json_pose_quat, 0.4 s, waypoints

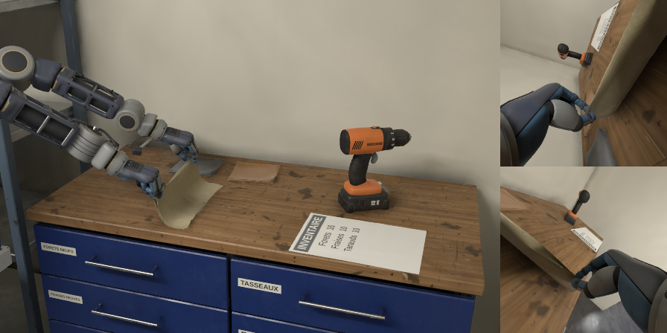R 645 370 1111, 20 27 -94, 97 8 23, 0, tips 14 33 103, 14 46 104, 6 38 53, -8 36 47. L 634 621 1111, 26 38 -89, -95 -4 -30, 0, tips 13 -32 103, 14 -46 104, 6 -37 56, -8 -35 50. Camera 1283 -812 1726, -29 88 -38, 95 31 0
{"right": {"position": [0.645, 0.370, 1.111], "rotation": [0.017, -0.657, -0.734, -0.172], "gripper": 0.000, "thumb": [0.014, 0.033, 0.103], "index": [0.014, 0.046, 0.104], "middle": [0.006, 0.038, 0.053], "ring": [-0.008, 0.036, 0.047]}, "left": {"position": [0.634, 0.621, 1.111], "rotation": [0.235, -0.722, 0.650, 0.028], "gripper": 0.000, "thumb": [0.013, -0.032, 0.103], "index": [0.014, -0.046, 0.104], "middle": [0.006, -0.037, 0.056], "ring": [-0.008, -0.035, 0.050]}}

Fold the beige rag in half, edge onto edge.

{"right": {"position": [0.601, 0.368, 1.064], "rotation": [-0.001, -0.651, -0.734, -0.192], "thumb": [0.014, 0.038, 0.101], "index": [0.015, 0.041, 0.102], "middle": [0.006, 0.037, 0.053]}, "left": {"position": [0.589, 0.618, 1.064], "rotation": [0.259, -0.724, 0.639, 0.012], "thumb": [0.013, -0.034, 0.103], "index": [0.014, -0.045, 0.104]}}
